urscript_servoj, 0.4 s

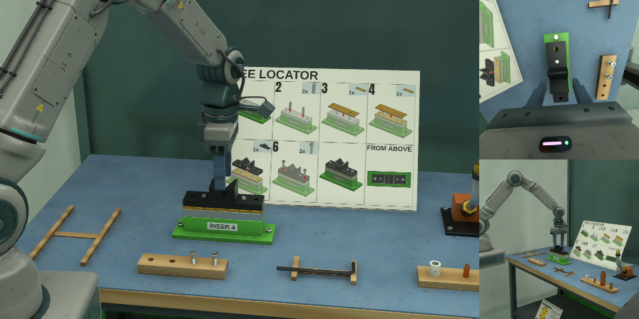R joints 41 34 9 100 -7 46 -114, 487 -296 125, 0 0 -100, -100 8 0, 53. Torso joints 537. Base. Camera -792 -426 716, 92 7 -40, 7 -100 -1
servoj([0.7230, 0.5887, 0.1600, 1.7521, -0.1299, 0.8114, -1.9901])
rq_move(132)
set_torso([0.537])
set_base([0.000, 0.000, 0.0000])

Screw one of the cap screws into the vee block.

servoj([0.8985, 0.4253, 0.2632, 1.9282, -0.1573, 0.8094, -2.4111])
rq_move(171)
set_base([0.000, 0.000, 0.0002])
